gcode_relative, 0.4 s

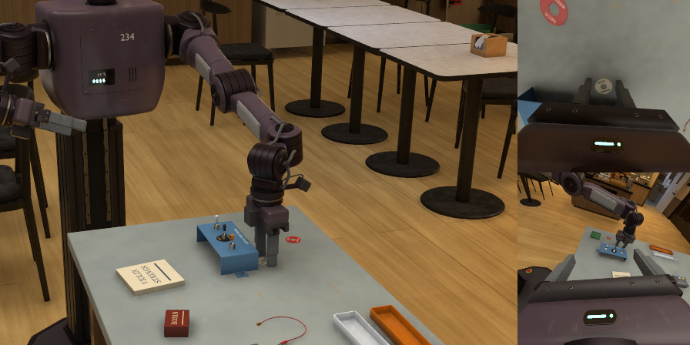R 489 -209 1097, 13 93 -34, 94 0 34, 110. L 687 132 832, 0 1 -100, 100 -4 0, 44. Camera 2121 -649 1606, -83 44 -34, 46 89 2

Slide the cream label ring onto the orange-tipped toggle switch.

T1 G91 G1 X0.0 Y-0.1 Z0.0
T2 G91 G1 X0.2 Y0.0 Z-2.9 A0.0 B0.0 C0.0 S44.1
